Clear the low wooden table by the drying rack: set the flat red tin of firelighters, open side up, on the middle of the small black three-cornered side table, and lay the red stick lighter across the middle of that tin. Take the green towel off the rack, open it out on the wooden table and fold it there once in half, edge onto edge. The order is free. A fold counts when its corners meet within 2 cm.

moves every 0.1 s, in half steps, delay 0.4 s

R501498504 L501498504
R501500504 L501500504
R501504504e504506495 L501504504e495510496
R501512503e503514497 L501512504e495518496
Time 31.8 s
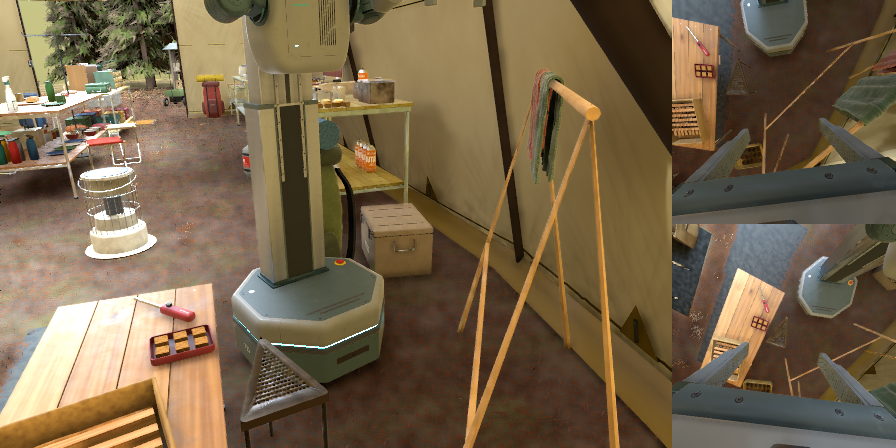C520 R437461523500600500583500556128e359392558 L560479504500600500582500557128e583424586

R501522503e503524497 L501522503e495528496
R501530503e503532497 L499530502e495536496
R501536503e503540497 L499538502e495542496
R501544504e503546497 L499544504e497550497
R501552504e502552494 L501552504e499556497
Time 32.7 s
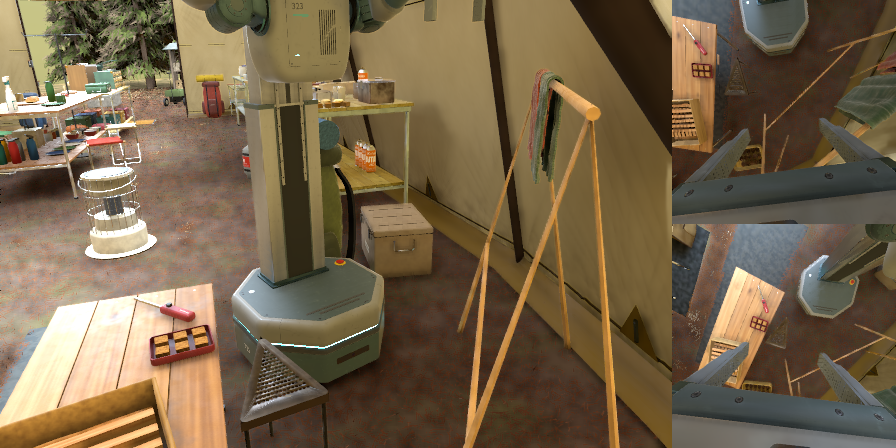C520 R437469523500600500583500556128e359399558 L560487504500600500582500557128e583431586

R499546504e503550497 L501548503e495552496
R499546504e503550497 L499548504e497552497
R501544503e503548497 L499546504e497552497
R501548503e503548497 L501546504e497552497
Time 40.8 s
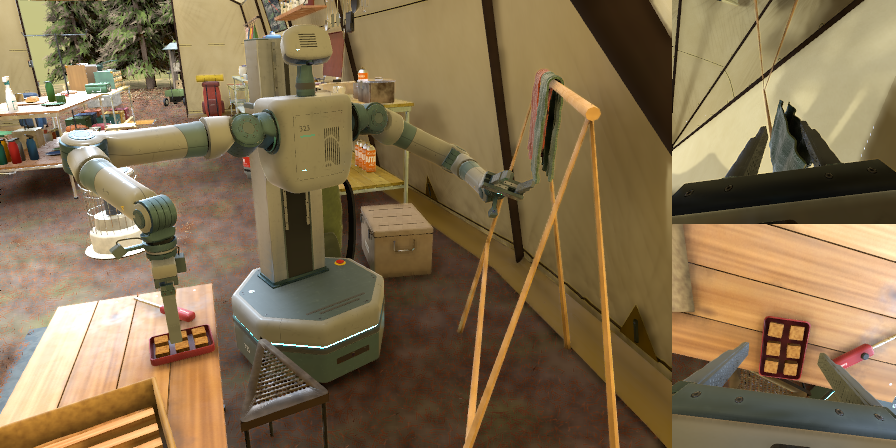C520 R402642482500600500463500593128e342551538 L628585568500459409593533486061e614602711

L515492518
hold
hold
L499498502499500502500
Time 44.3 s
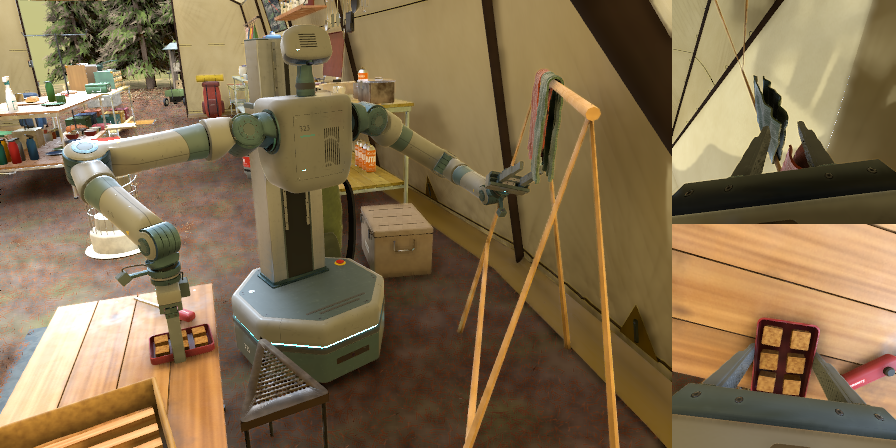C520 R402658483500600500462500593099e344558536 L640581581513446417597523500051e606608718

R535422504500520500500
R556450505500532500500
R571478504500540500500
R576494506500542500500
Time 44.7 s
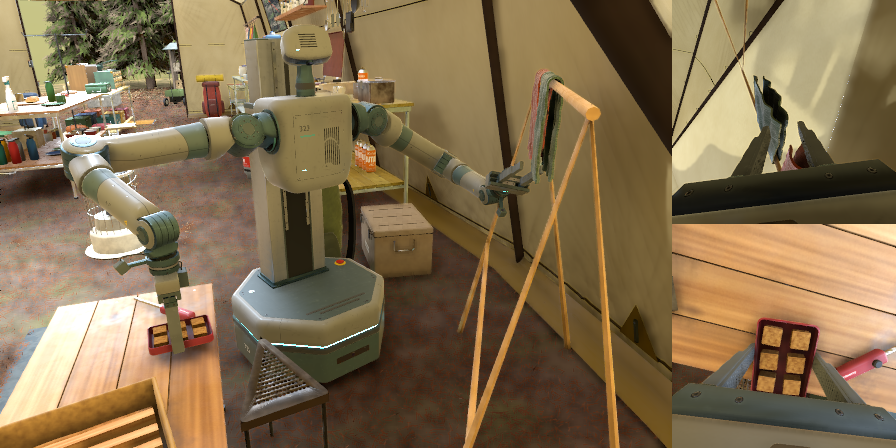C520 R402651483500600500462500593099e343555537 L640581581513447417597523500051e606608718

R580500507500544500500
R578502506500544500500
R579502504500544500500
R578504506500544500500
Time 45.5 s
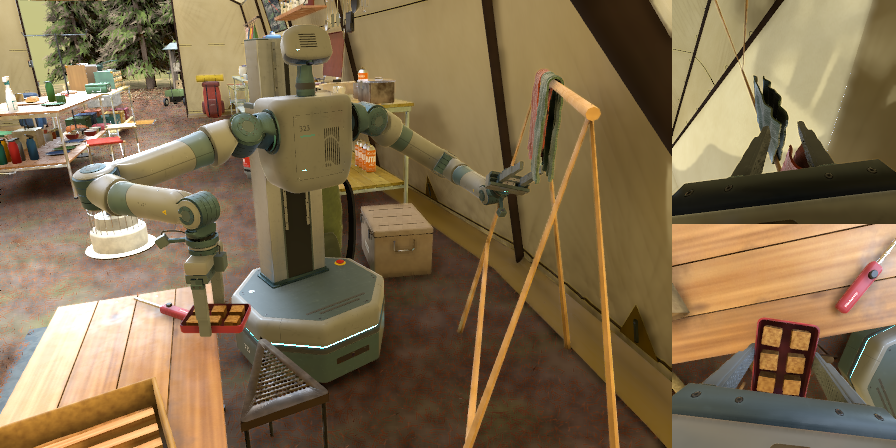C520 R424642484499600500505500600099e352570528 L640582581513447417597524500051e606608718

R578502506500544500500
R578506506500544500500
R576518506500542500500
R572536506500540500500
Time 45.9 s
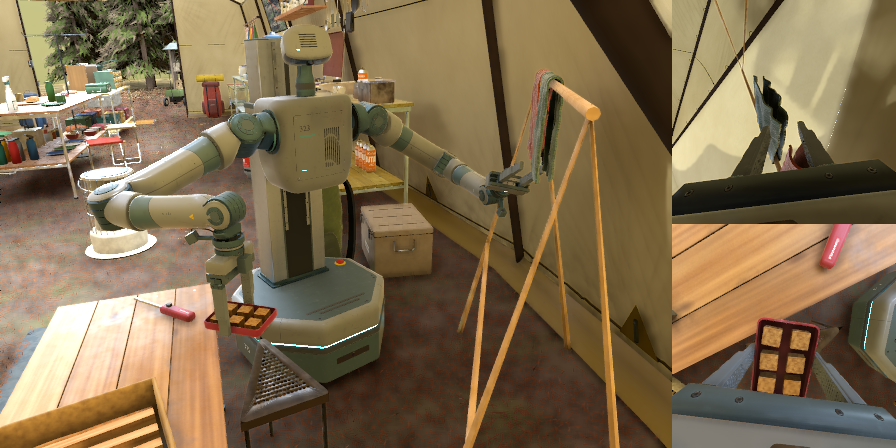C520 R440643485500600500535500594099e362581522 L640582581513446417597524500051e606608718

R556562503499530497500
R537584503499520497500
R518598502 L497498501
R506600502500504500500
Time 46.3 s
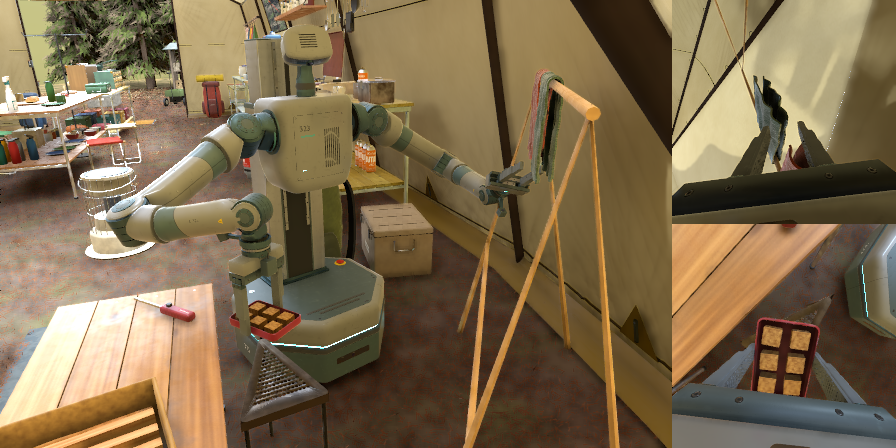C520 R454645486499600500559500581099e375590516 L640582581513446417597524500051e606608718

R501586503
R497566501
R499538502
R500514500
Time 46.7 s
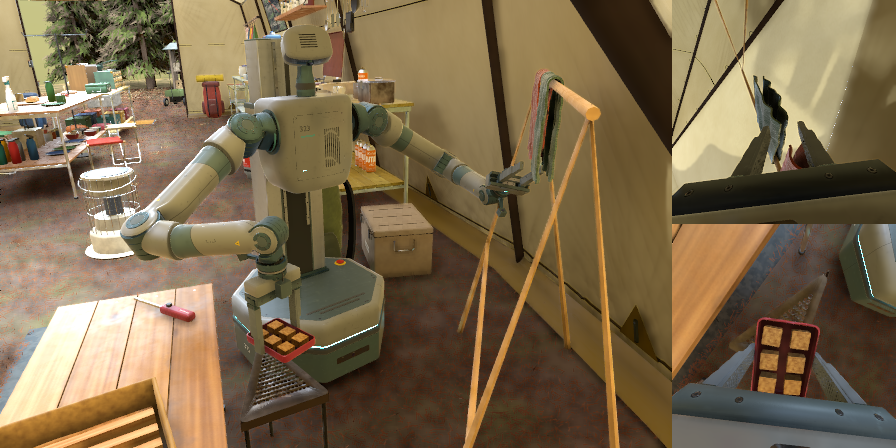C520 R460660486500600500568500573099e382598516 L640582581513446417597523500051e606608718

hold
hold
R498518499
R498538499
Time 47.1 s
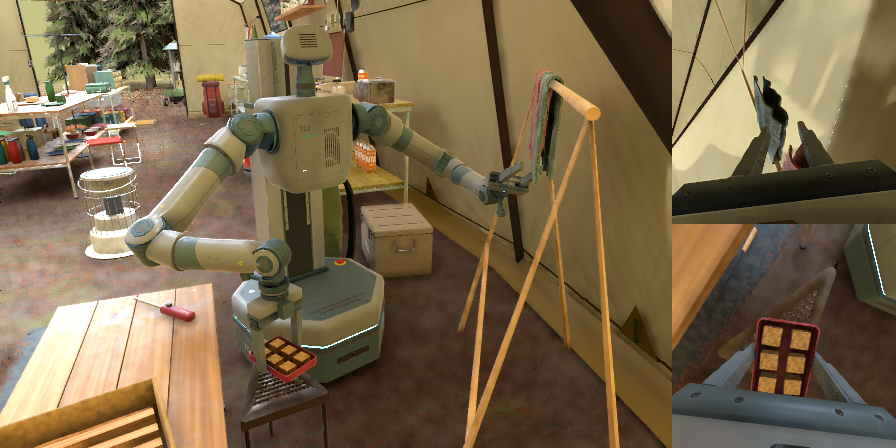C520 R460671486500600500568500573099e382604519 L640582581513447417597523500051e606608718

R499552502
R500550500
R499540502
R499530502
R500516500
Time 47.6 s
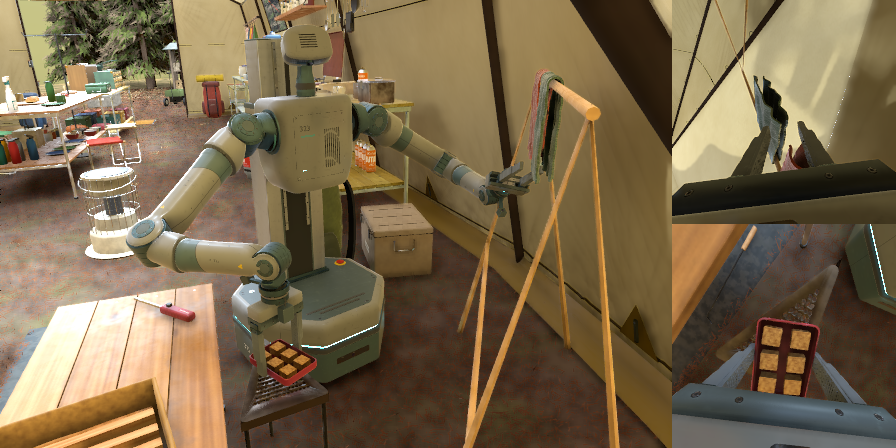C520 R460674486499600501568500573099e383605519 L640582581513446417597524500051e606608718

hold
hold
hold
R499500502
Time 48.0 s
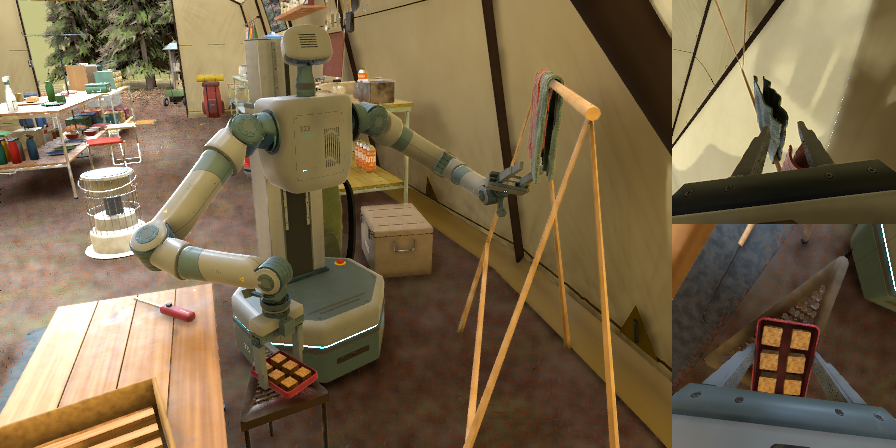C520 R460682486499600501568500573099e384608521 L640582581513446417597524500051e606608718

R499502502
hold
hold
hold
R500502500
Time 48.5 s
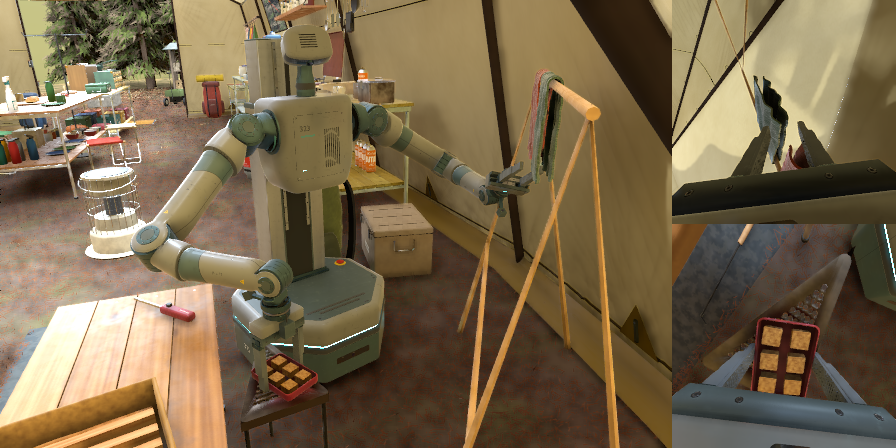C520 R460683486500600500568500573099e384609521 L640582581513446417597524500051e606608718

R500504500
hold
hold
R497504501500502500529
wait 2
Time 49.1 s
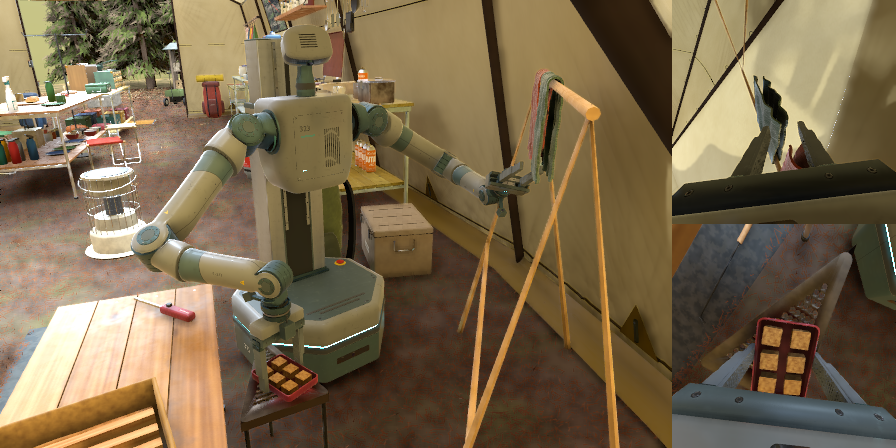C520 R460684486500600500568500573099e384609521 L640582581513446417597524500051e606608718

hold
hold
hold
R498478499
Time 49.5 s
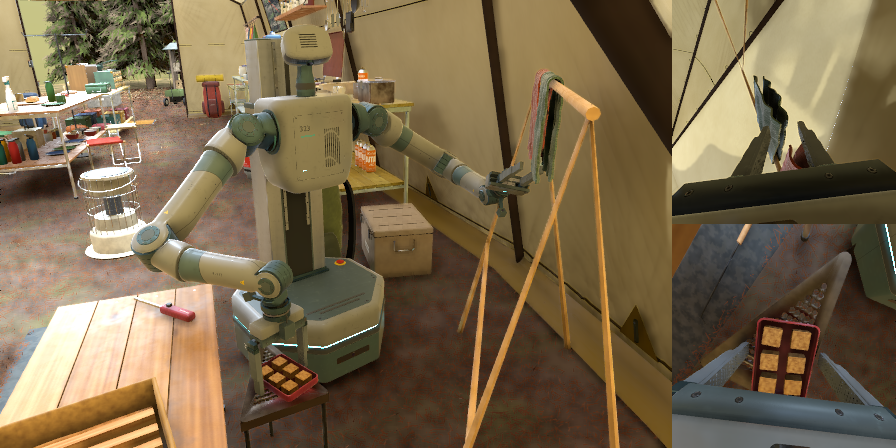C520 R460684486500600500569500573127e384609521 L640582581513446417597524500051e606608718

R498450499
R500412500
R499388502
R497374503
R490368505500498500494
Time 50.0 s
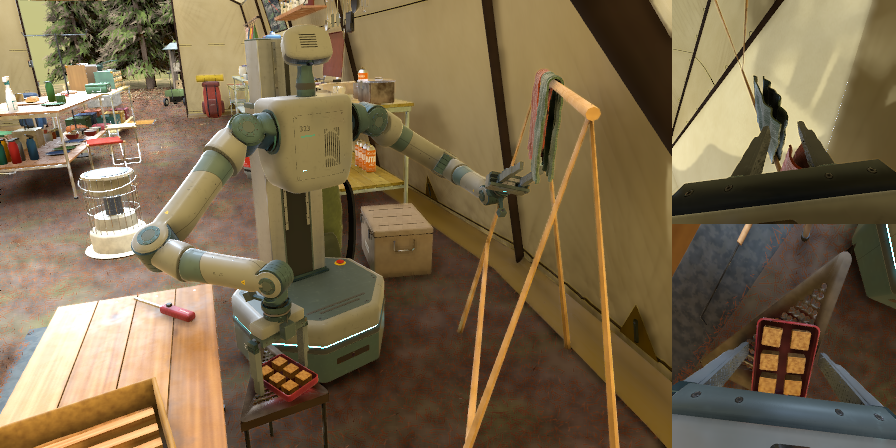C520 R460684486499600500569501573128e384609521 L640582581513446417597524500051e606608718

R471374515500496500500
R449386524500494500491
R423412539500492500500
R400440550502490501490
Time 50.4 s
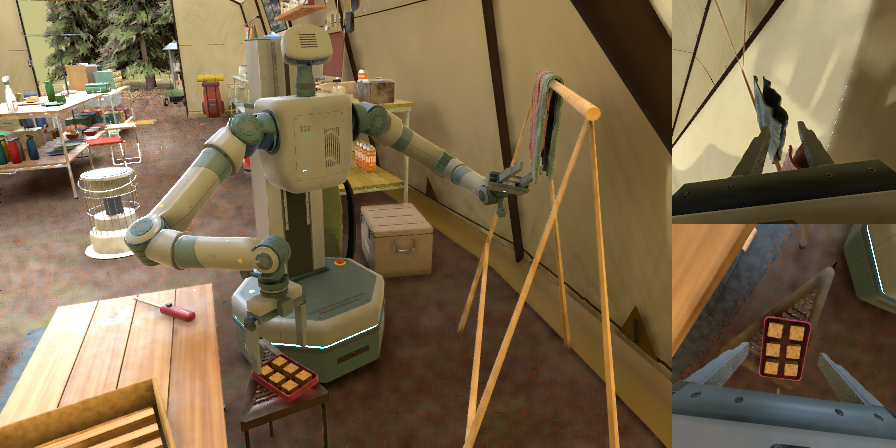C520 R460669486500600500569500573128e382602518 L640582581513446417597524500051e606608718

R386470558502488501500
R382490558501488498490
R379500559501488498500
R379504559501488498490
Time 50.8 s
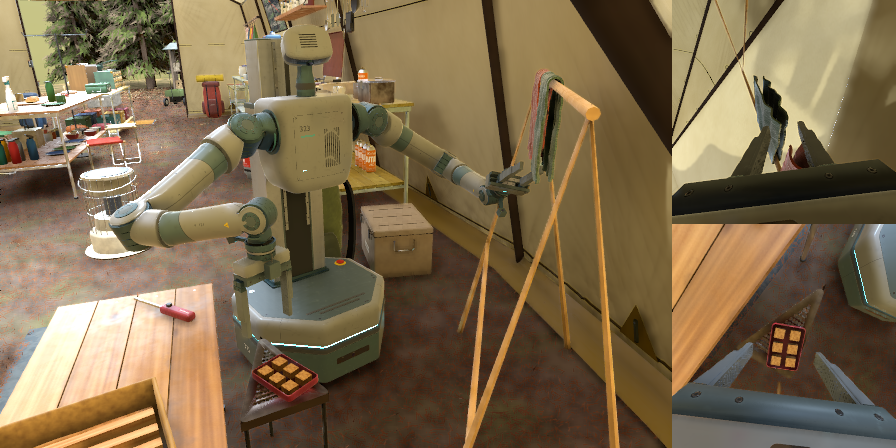C520 R453646490500600499566501575113e373591518 L640582581513446417597524500051e606608718

R379502561500488500500
R381502560500488500491e444312574
R383502561501488498500
R389502556501490498496
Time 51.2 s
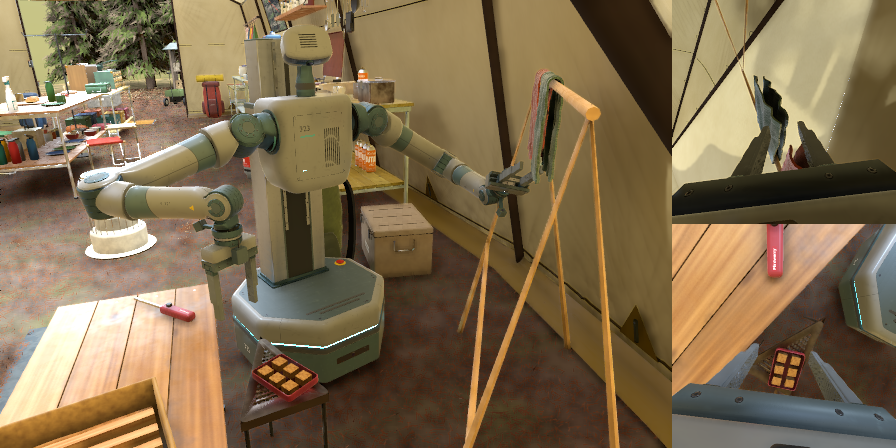C520 R432643500501600499561500579093e352572529 L640582581513446417597523500051e606608718

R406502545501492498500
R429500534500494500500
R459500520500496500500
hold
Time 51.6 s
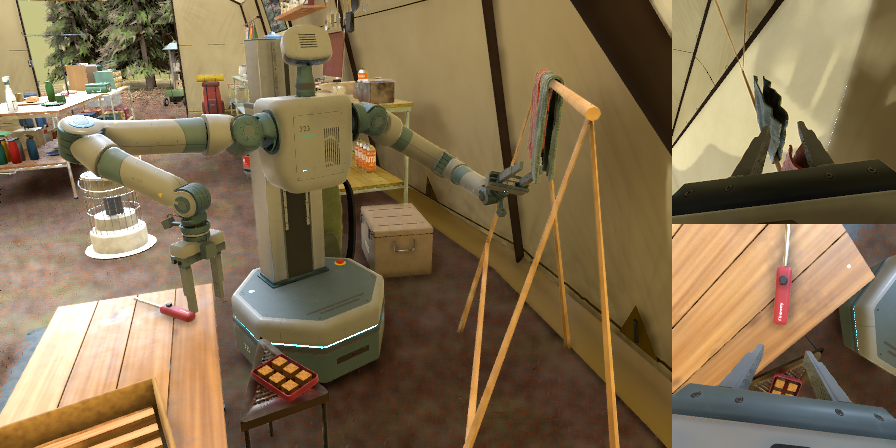C520 R411644510501600499555500584074e340540542 L640582581513446417597523500051e606608718

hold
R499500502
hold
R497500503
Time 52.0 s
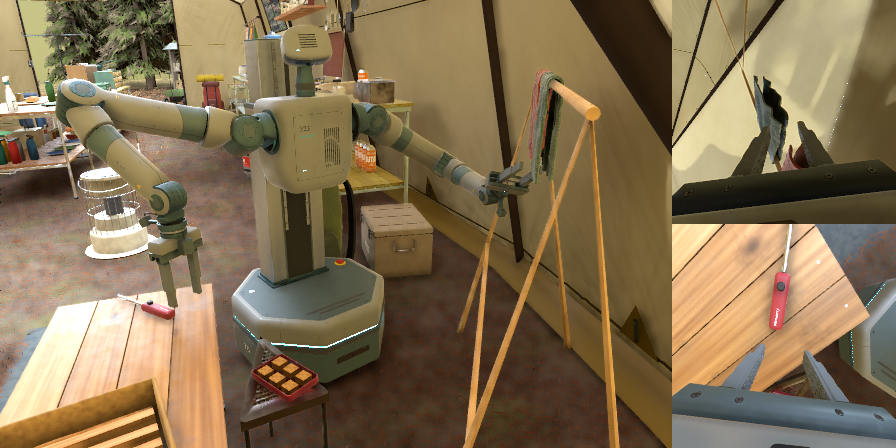C520 R398644517502600499551500586070e340523551 L640582581513446417597523500051e606608718

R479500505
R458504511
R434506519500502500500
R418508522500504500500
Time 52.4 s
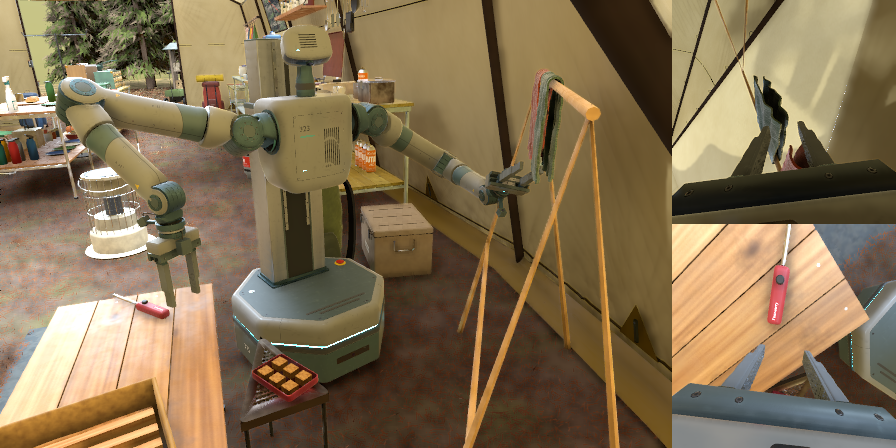C520 R397644517502600499551500586070e340522551 L640582581513446417597523500051e606608718

R413514525
R418522522
R443534516500502500500
R469542508
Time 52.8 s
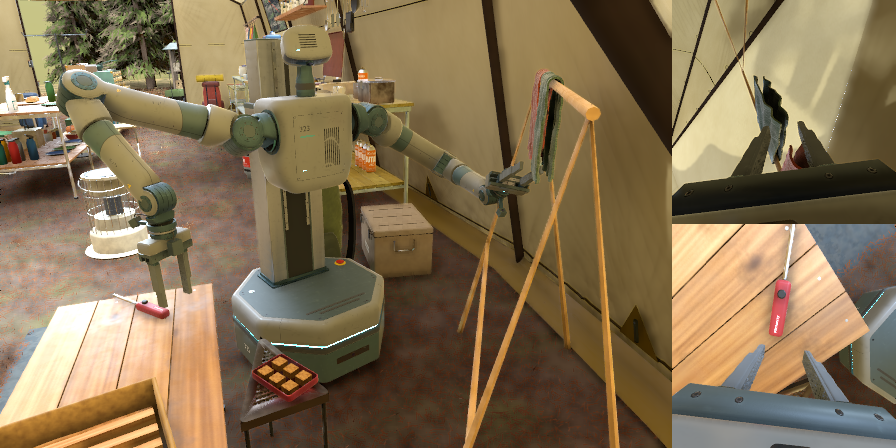C520 R391645519502600499551500586070e340518553 L640582581513446417597523500051e606608718

R490546503
R497542501
R499526502
hold
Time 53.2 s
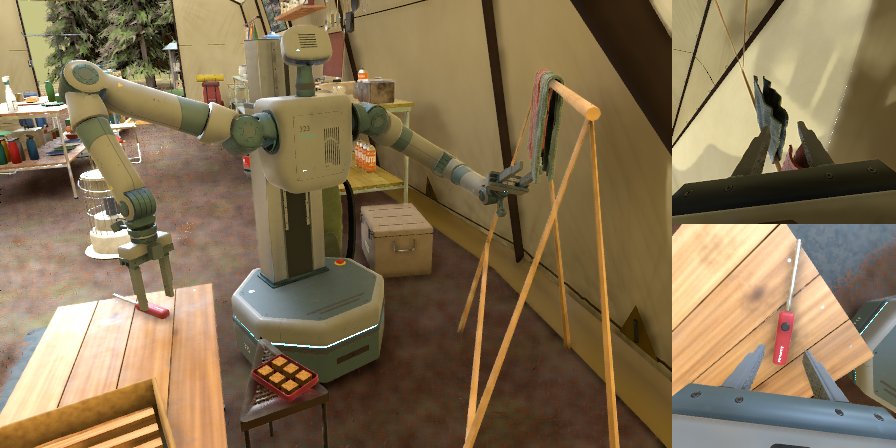C520 R376650523502600499553500585070e340512557 L640582581513446417597523500051e606608718

hold
R500498500500500500460
R500500500500500500460
R500500500500500500469
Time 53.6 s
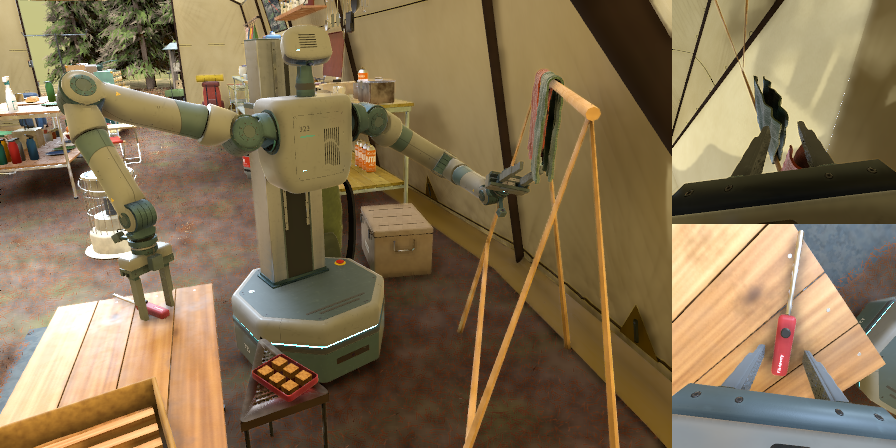C520 R376657523502600499553500585070e339518554 L640582581513447417597523500051e606608718

hold
hold
hold
R500498500500500500490
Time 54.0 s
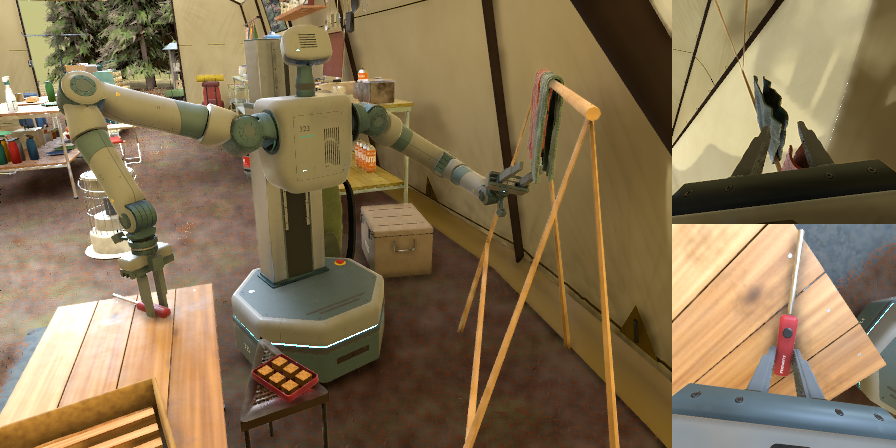C520 R376657523502600499553500585030e339518554 L640582581513446417597523500051e606608718

R500494500
R500476500
R499450502
R506424500498496499500e510442533
R520410497500492500500e510440537
R550426486500480500500
R580454477500468500500
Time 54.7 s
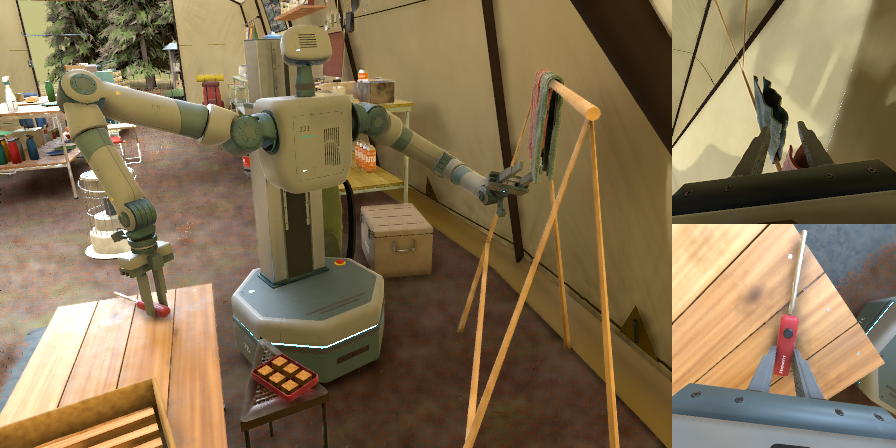C520 R376655522502600499553500585029e339518555 L639582581513447417597523500051e606608718

R600482469500458500500
R607498468500456500500
R609502466501454498500
R609504466499456497500
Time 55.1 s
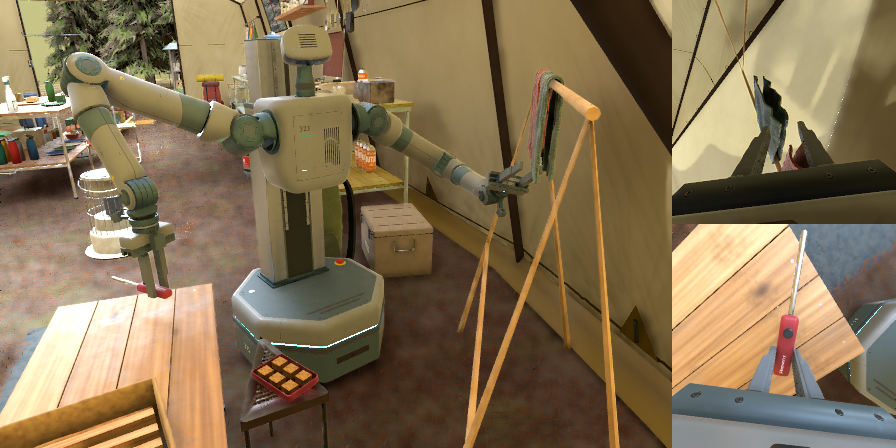C520 R381641521502600499546500589029e341508560 L640582581513446417597524500051e606608718

R609504466499456497500
R609504466498456499500
R607504466498456499500
R605504467498456499500
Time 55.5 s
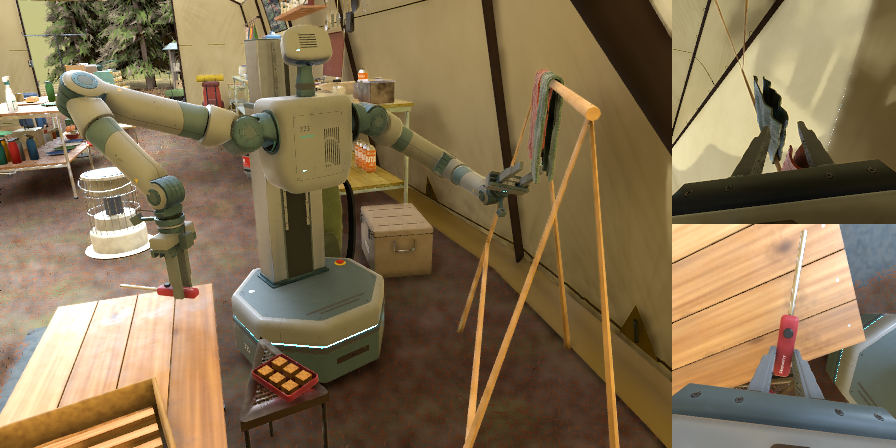C520 R400640515502600500520500598029e341518550 L640582581513447417597524500051e606608718

R605504467500456500500e550714443
R607504468500456500500e576702442
R609502466500456500500e600674438
R611502469498456499500
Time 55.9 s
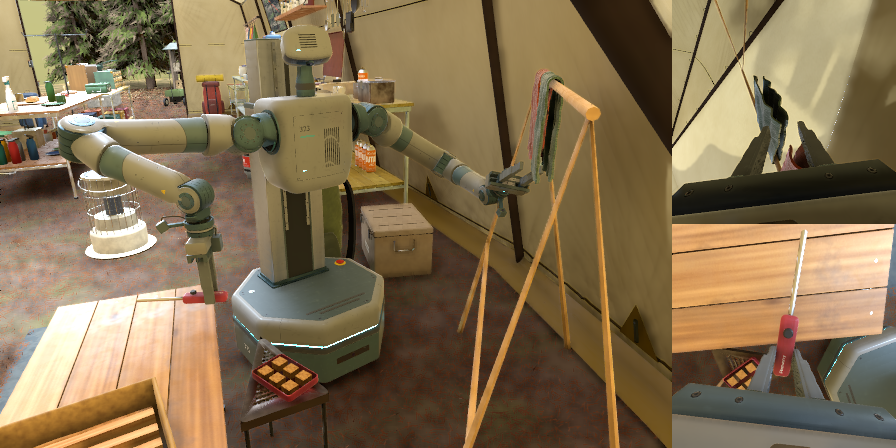C520 R419641509502600500493500600029e342543539 L640582581513447417597524500051e606608718

R611504469498454499500
R609504468498454499500e617568439 L499498502
R609506466498454499500e610536439
R607508466498456499500e603512441
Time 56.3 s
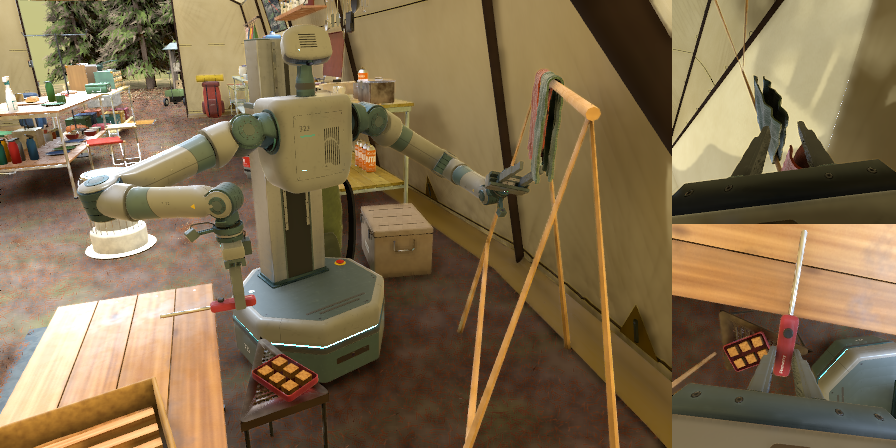C520 R438642503503600502467499594029e353578529 L640582581513447417597523500051e606608718

R595530472498462499500e591518458
R578556477498468499500
R550584486498480499500
R524596493
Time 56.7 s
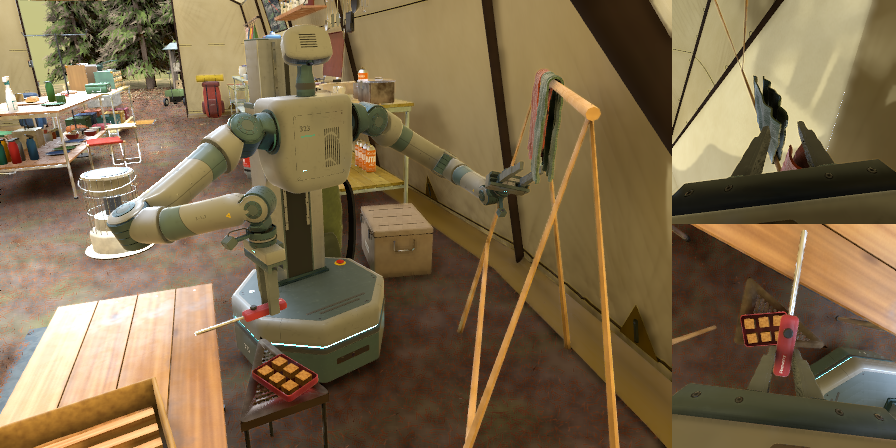C520 R458644497502600502441500581029e374593518 L640582581513446417597524500051e606608718

R504590499
R499572502
R497544501
hold
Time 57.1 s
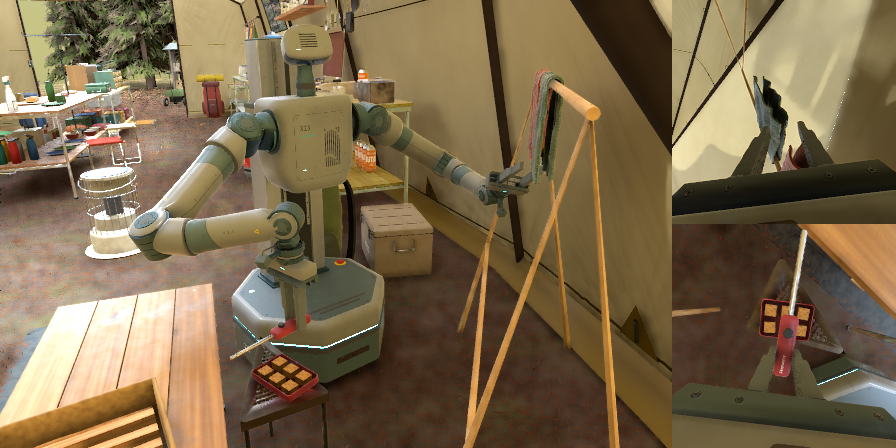C520 R471654493501600502428499569029e388597513 L640582581513446417597524500051e606608718

R497504501500498500500
hold
hold
R498516499
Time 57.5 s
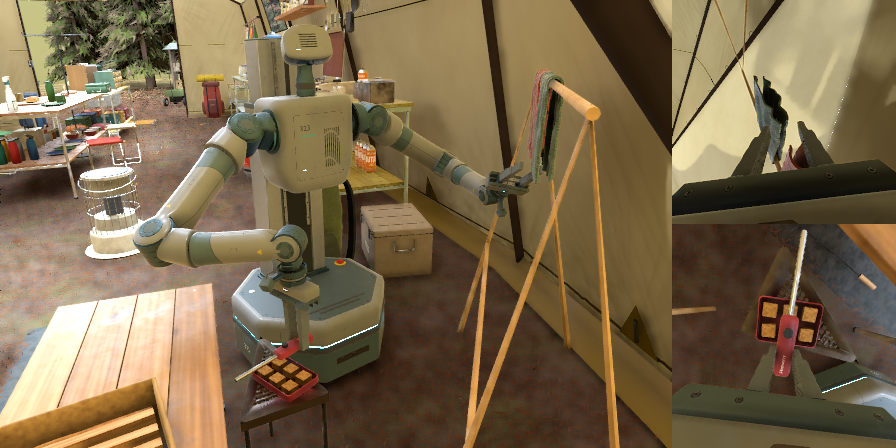C520 R471666493502600502428500569029e389603515 L640582581513446417597524500051e606608718

R498536499
R500550500
R500550500
R499542502
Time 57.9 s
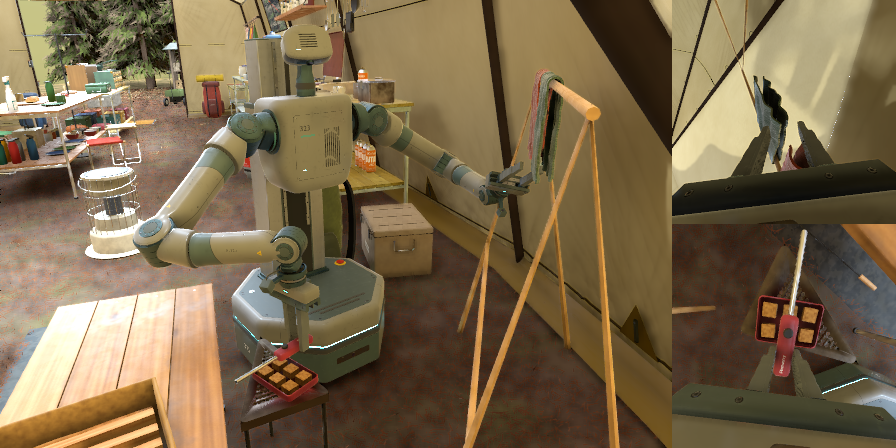C520 R471666493502600502427500568029e389603515 L640582581513446417597524500051e606608718

R499530502
R500516500
hold
hold
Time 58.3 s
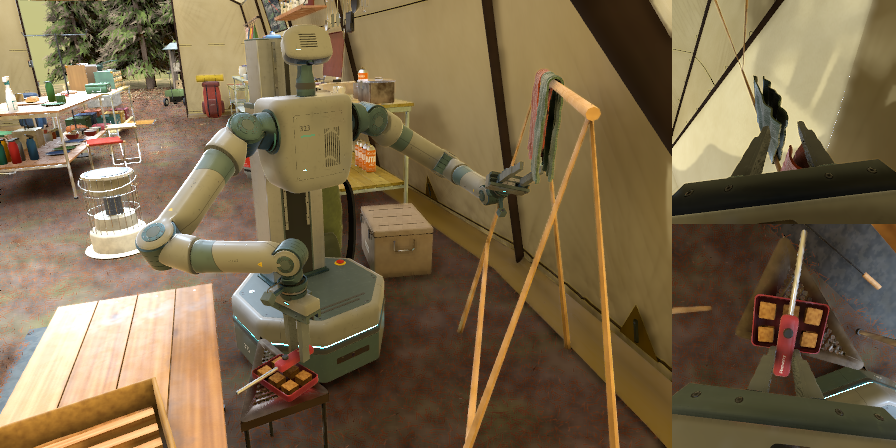C520 R471675493501600502427500568029e389606517 L640582581513446417597524500051e606608718

hold
R499502502501500498521
hold
hold
hold
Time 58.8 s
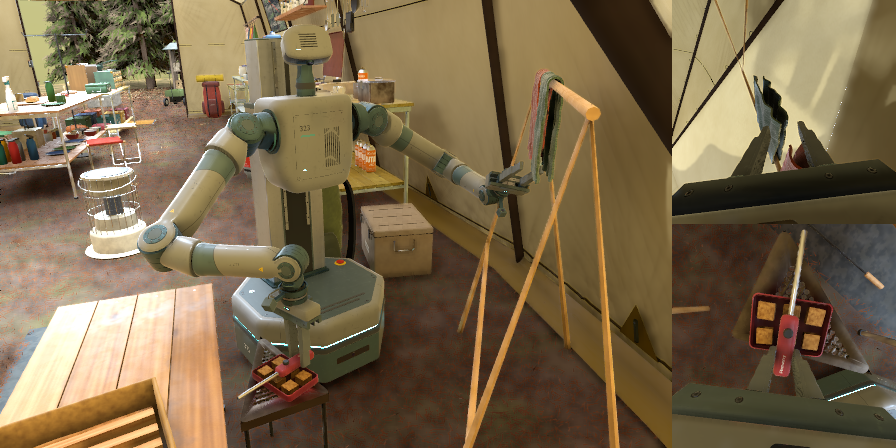C520 R471678493501600502427500568029e389607517 L640582581513446417597524500051e606608718

hold
hold
R500476500
R500450500
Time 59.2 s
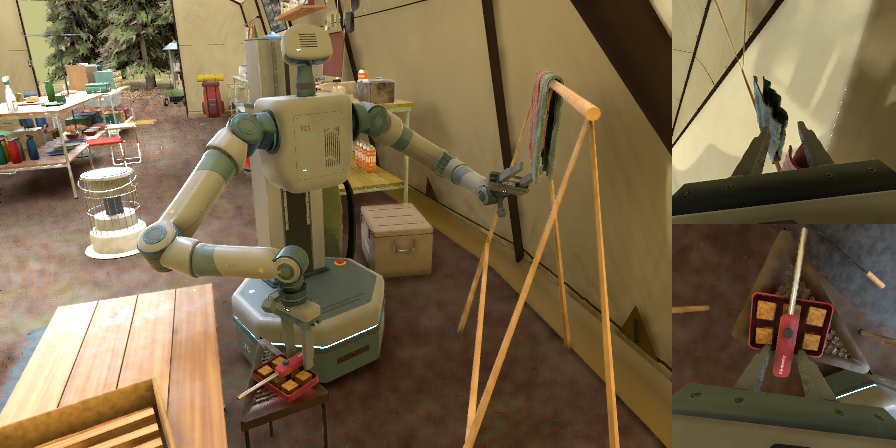C520 R471678493502600502427500568050e389607518 L640582581513446417597524500051e606608718

R500426500
R498416499
R498410499
R496406499498498499500
R491402497494496498500
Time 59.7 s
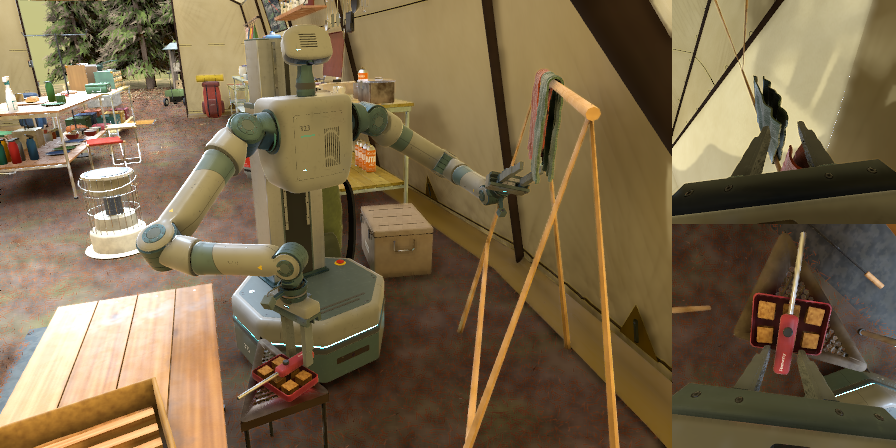C520 R471676493502600502427500568050e389606517 L640582581513446417597524500051e606608718

R484398492489490496500
R472402488482484491500
R463410485477478488503
R456420480471472486500
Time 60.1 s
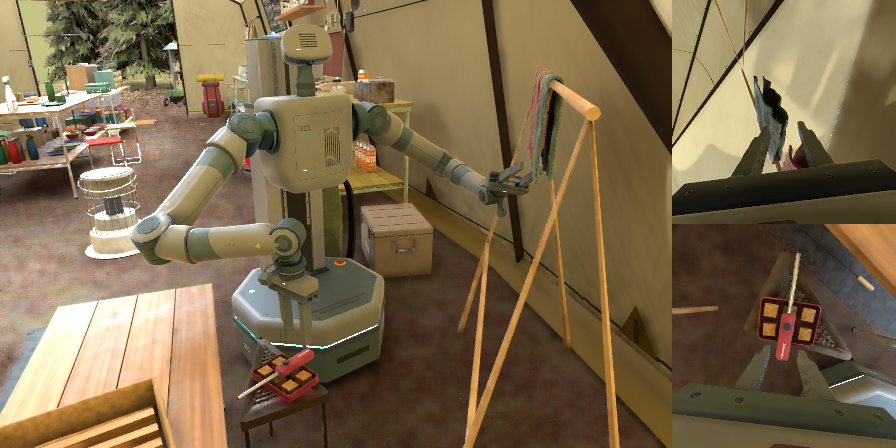C520 R471661493502600502427500568050e388600514 L640582581513446417597524500051e606608718

R452430479469470485500
R453434477467470484500
R453438477467470484500
R455436478467470484500
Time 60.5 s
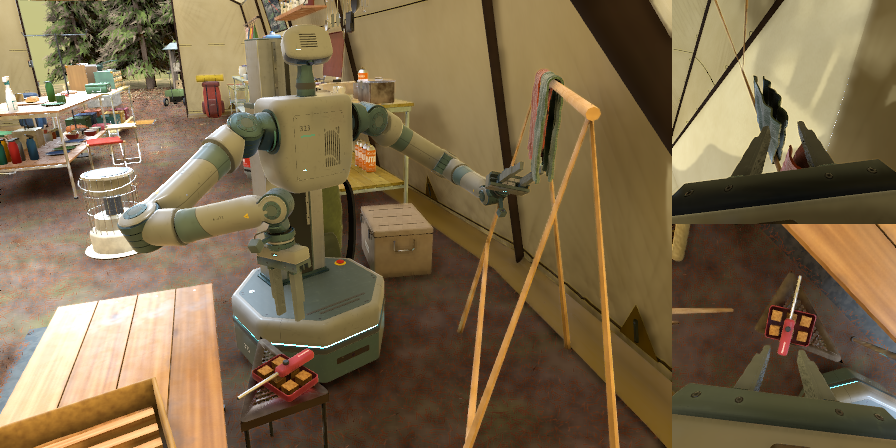C520 R467642491507599492422511561053e381591513 L640582581513446417597524500051e606608718

R454436480468470482500
R453434482468470482500
R453434482467470484500
R455434482467470484500
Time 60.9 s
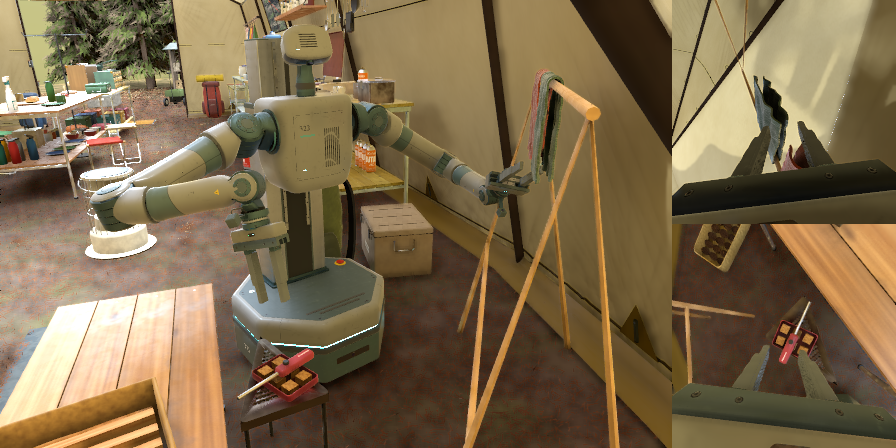C520 R459630487519595475414529542053e363579520 L640582581513446417597523500051e606608718

R457434483467470484503
R455432484468470482500
R455430484468470482504
R454430486468470482500e478390586
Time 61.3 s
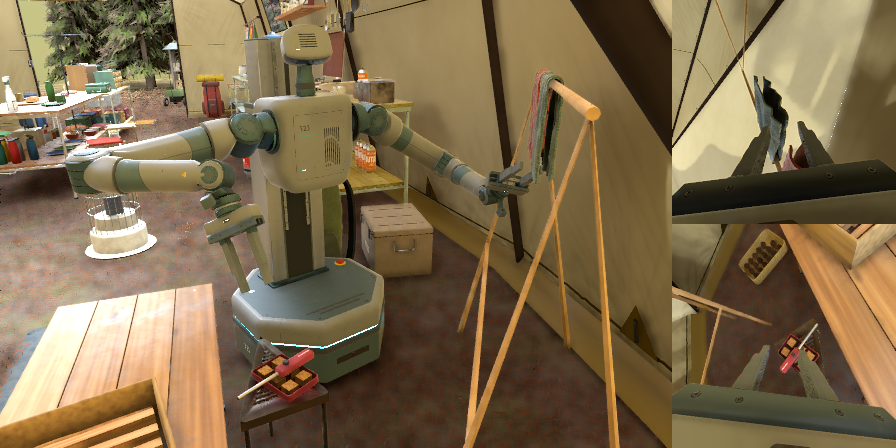C520 R451619483534586461412544519053e346559533 L640582581513446417597523500051e606608718

R458434487470470483500
R463442489473476486500
R467452484476484489500
R476460489480486491500e547396506
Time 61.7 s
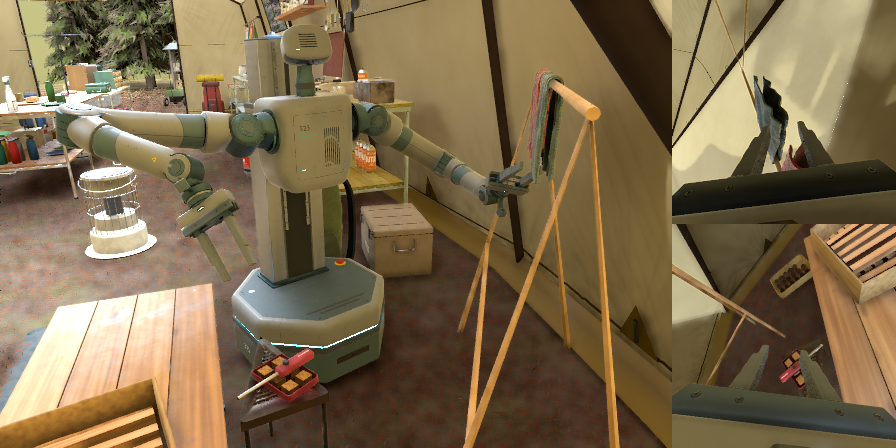C520 R443608480550573453415553493057e337533549 L640582581513446417597523500051e606608718

R479466493484486492500e552400497
R476458496481480489500e550414496
R468446493475476487503
R458438492471472486500
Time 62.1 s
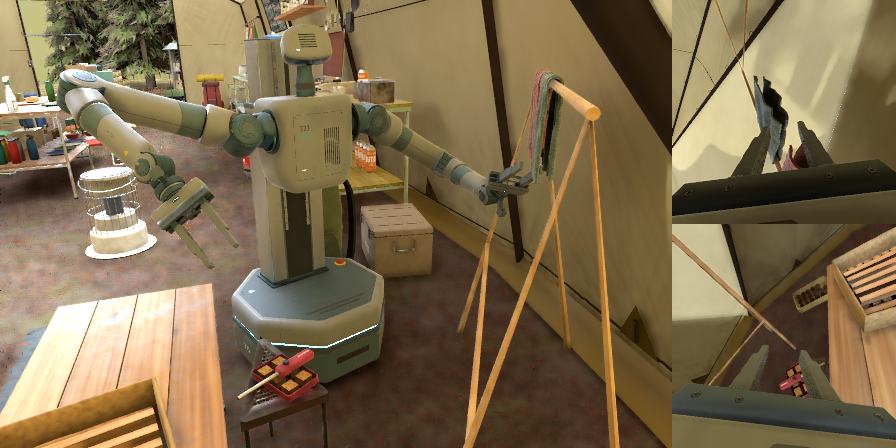C520 R436598478563560451423557471057e338515559 L640582581513446417597523500051e606608718

R457436491469470485500
R461444495475474487500
R470456496479480488500
R481470500486488493500
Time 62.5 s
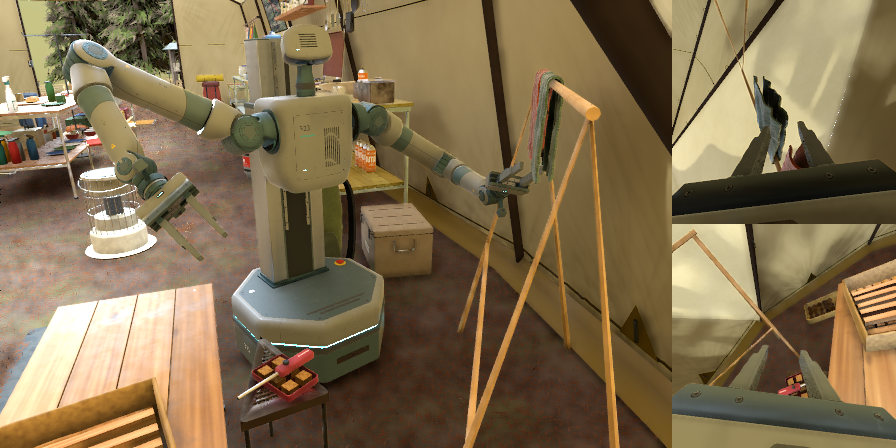C520 R431590476571550451430557456060e346500560 L640582581513446417597524500051e606608718

R492484499493494495500
R497494501
hold
hold
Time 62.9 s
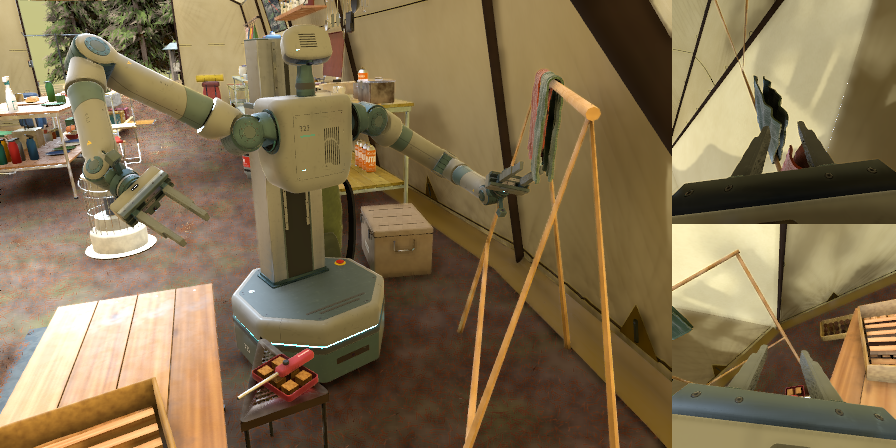C520 R424581474582536456443553437060e346498561 L640582581513446417597523500051e606608718

L493486491
L485476478e495522483
L481468470e488538473
L480470467e483548469
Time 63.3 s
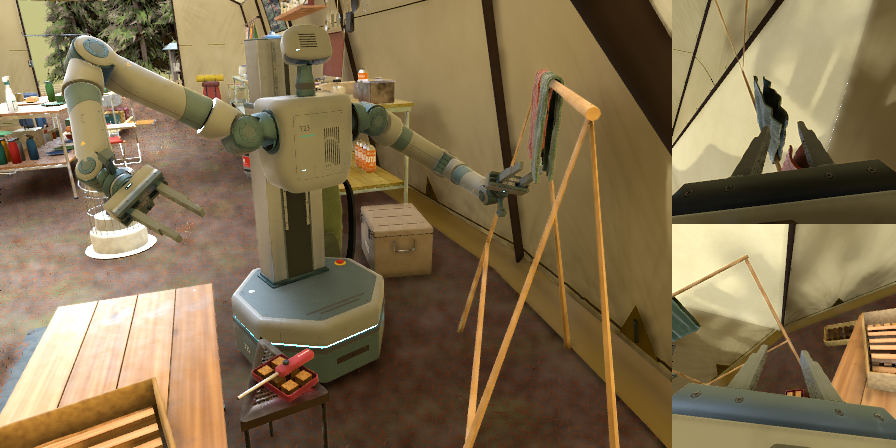C520 R423579474584534458446552434060e346499561 L640582581513447417597523500051e606608718

L483470469e482548466
L485474471e489540466
L488474474e494528468
L489480477
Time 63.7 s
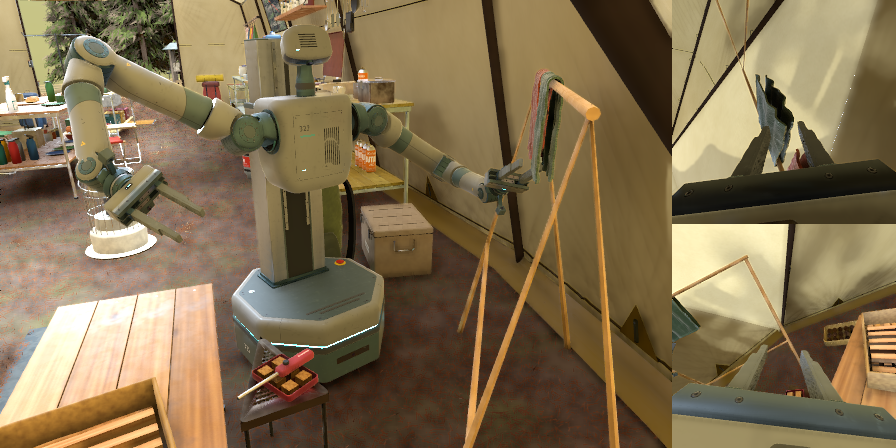C520 R423579474584534458446552434060e346499562 L637578577513446417597524500051e605611716

L501486485
L511496493500500500460
L515502499500500500460
L514504503500500500460
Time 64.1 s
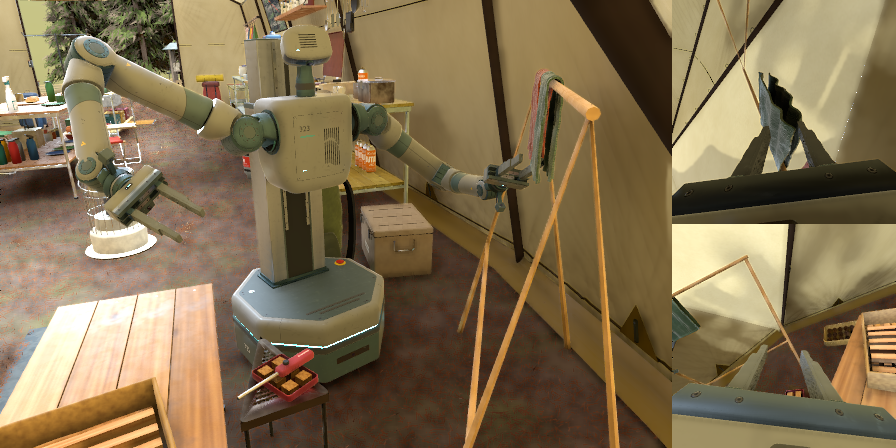C520 R423579474584534458446552434060e346499562 L635574572513446417597524500051e603619710

L507502505500500500487
hold
hold
hold
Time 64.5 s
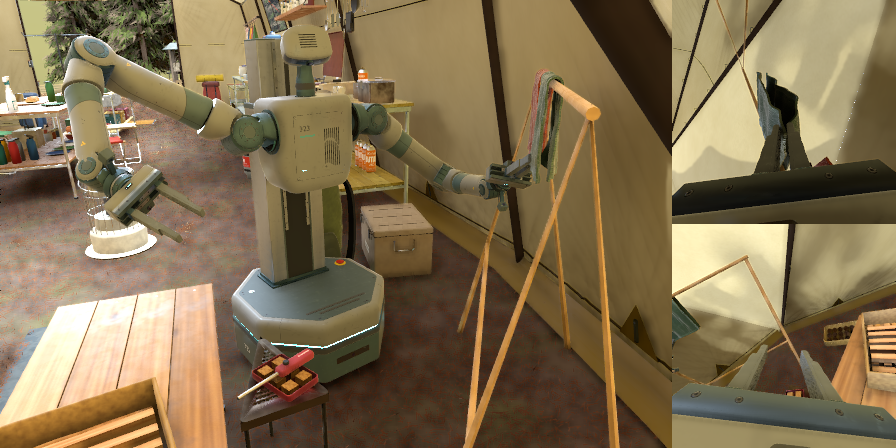C520 R423579474584534458446552434060e346499562 L636573570513446417597524500011e604619707

hold
hold
hold
hold
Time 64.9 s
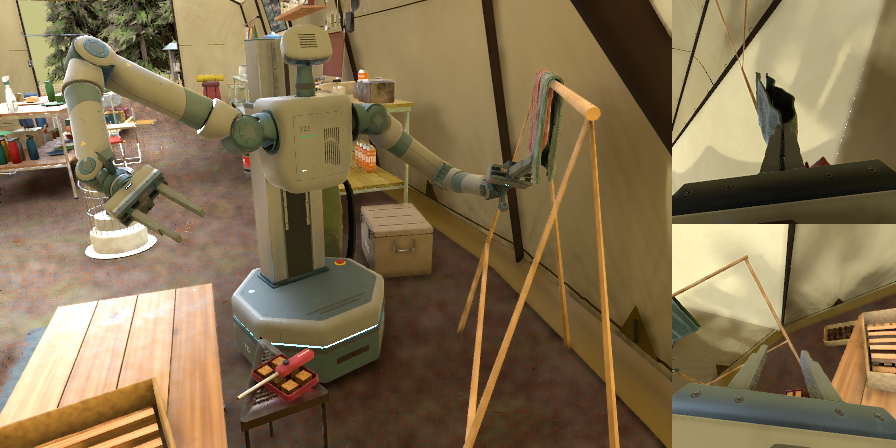C520 R423579474584534458446552434060e346499562 L637573570513447417597524500003e604618708

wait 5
L496492501503502503500
L491488501506504508500
L485482501510508514500e496498511
L480478502512510519500e492502512
L474472501517512525500e492502512
